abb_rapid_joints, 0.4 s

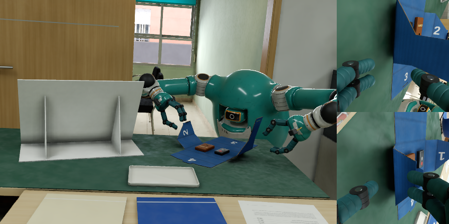R joints 101 57 -48 88 117 -68 -44, 575 -17 76, -3 77 -63, -3 63 78, 36, tips 0 -27 145, 12 26 147, -12 26 147. L joints 104 94 -75 64 -25 92 -92, 545 383 86, 2 -80 -59, 2 -59 80, 45, tips 0 31 146, 12 -30 147, -12 -30 147. Torso joints 325. Base. Camera 1769 898 447, -76 -62 -21, -64 77 6
T_ROB_R: MoveAbsJ [100.7,57.5,-47.6,87.6,116.8,-68.4,-44.0], vmax, fine, tool0;
T_ROB_R: g_MoveTo 35.9;
T_ROB_R: Set_thumb [0.0,-27.1,145.2];
T_ROB_R: Set_index [11.5,25.8,146.7];
T_ROB_R: Set_middle [-11.5,26.1,146.8];
T_ROB_L: MoveAbsJ [104.0,93.7,-74.8,64.1,-24.8,91.8,-92.2], vmax, fine, tool0;
T_ROB_L: g_MoveTo 44.8;
T_ROB_L: Set_thumb [0.0,31.5,145.5];
T_ROB_L: Set_index [11.5,-30.5,146.9];
T_ROB_L: Set_middle [-11.5,-30.4,146.8];
Set_torso [325.2];
Set_base [0.0,0.0,0.0];

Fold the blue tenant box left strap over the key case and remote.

T_ROB_R: MoveAbsJ [96.5,56.8,-46.0,88.1,117.8,-65.1,-47.1], vmax, fine, tool0;
T_ROB_R: g_MoveTo 36.0;
T_ROB_R: Set_thumb [0.0,-27.1,145.1];
T_ROB_R: Set_index [11.5,25.6,146.6];
T_ROB_R: Set_middle [-11.5,26.2,146.8];
T_ROB_L: MoveAbsJ [103.3,90.1,-74.5,60.9,-24.7,90.9,-92.5], vmax, fine, tool0;
T_ROB_L: g_MoveTo 45.2;
T_ROB_L: Set_thumb [0.0,31.9,146.0];
T_ROB_L: Set_index [11.5,-30.1,146.9];
T_ROB_L: Set_middle [-11.5,-29.9,147.5];
